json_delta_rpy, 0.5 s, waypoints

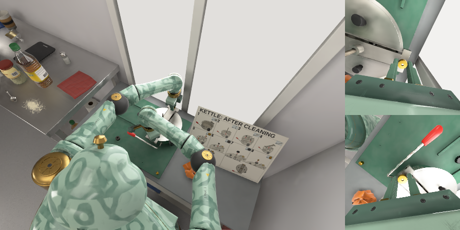R 416 153 117, 0 0 -100, 49 87 0, 26. L 641 150 118, 0 0 -100, 99 10 0, 24. Base. Camera 120 -118 966, 47 24 -85, 50 -87 2

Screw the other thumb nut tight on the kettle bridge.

{"right": {"position": {"x": 0.4, "y": 0.0, "z": 1.3}, "rotation": {"roll": 0.0, "pitch": 0.2, "yaw": 11.5}, "grip": 0.28}, "left": {"position": {"x": -0.4, "y": 0.4, "z": 0.9}, "rotation": {"roll": 0.0, "pitch": 0.1, "yaw": 11.9}, "grip": 0.35}}
